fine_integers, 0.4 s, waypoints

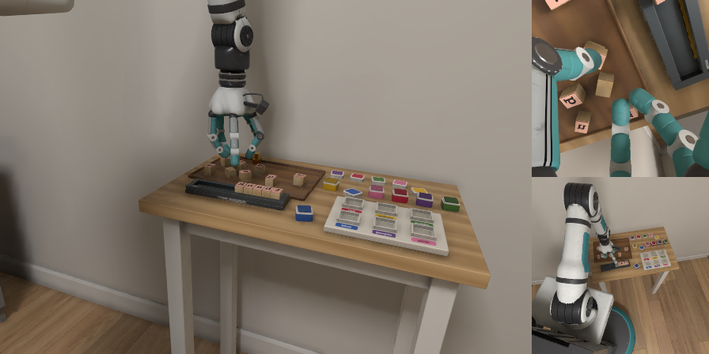R 529 77 81, 0 -1 -100, -58 81 -1, 32, tips 0 -39 146, 112 -36 129, 10 13 147, -9 13 146, -112 -36 129. Base. Camera 18 -550 328, 66 66 -36, 72 -69 4
52897,7651,8120,-9567,29893,-113,3186,0,-3910,14639,11190,-3649,12912,978,1333,14665,-920,1328,14645,-11189,-3649,12912,0,0,0

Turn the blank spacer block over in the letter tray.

53856,10194,7774,-16296,26767,-186,3140,0,-3989,14629,11147,-3604,12964,993,1338,14664,-922,1316,14646,-11147,-3604,12964,11,8,3
